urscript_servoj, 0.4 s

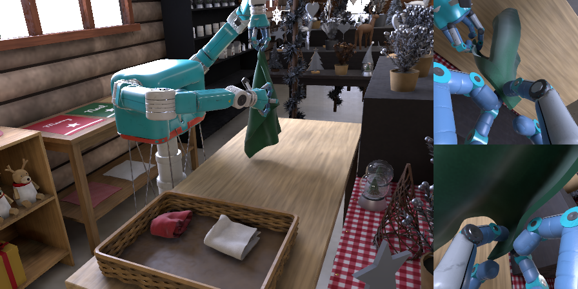R joints 85 52 -78 103 103 -9 79, 525 18 1080, 33 90 -27, 94 -34 1, 1, tips 0 -5 120, 19 0 91, 0 10 120, -19 0 91. L joints 131 37 -83 60 126 -107 56, 456 73 1273, 5 -3 -100, -100 0 -5, 2, tips 0 5 120, 19 0 91, 0 -10 123, -19 0 91. Torso joints 416. Base. Camera 988 -1302 1445, -45 82 -36, 89 46 -7
servoj([1.4892, 0.9082, -1.3660, 1.8029, 1.7984, -0.1511, 1.3811]) # right
rq_move(253) # right
set_thumb([0.000, -0.005, 0.120]) # right
set_index([0.019, 0.000, 0.091]) # right
set_middle([0.000, 0.010, 0.120]) # right
set_ring([-0.019, 0.000, 0.091]) # right
servoj([2.2822, 0.6412, -1.4509, 1.0467, 2.1928, -1.8656, 0.9795]) # left
rq_move(251) # left
set_thumb([0.000, 0.005, 0.120]) # left
set_index([0.019, 0.000, 0.091]) # left
set_middle([0.000, -0.010, 0.123]) # left
set_ring([-0.019, 0.000, 0.091]) # left
set_torso([0.416])
set_base([0.000, 0.000, 0.0000])

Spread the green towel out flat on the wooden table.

rq_move(255) # right
set_thumb([0.000, 0.010, 0.110]) # right
set_middle([0.000, -0.003, 0.113]) # right
rq_move(255) # left
set_thumb([0.000, -0.001, 0.116]) # left
set_middle([0.000, -0.002, 0.119]) # left
set_ring([-0.020, 0.000, 0.091]) # left
